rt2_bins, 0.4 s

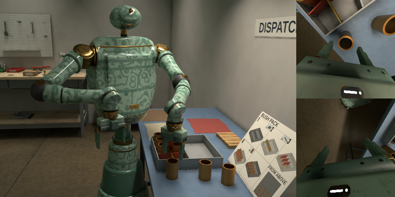R 352 -239 156, 0 0 -100, 0 100 0, 110. L 513 -16 113, -1 0 -100, 95 30 -1, 75. Base. Camera 1352 -695 634, -81 53 -24, 54 84 1

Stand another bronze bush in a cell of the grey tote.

0 128 128 128 128 128 128 0 128 128 103 128 128 128 87 128 128 128
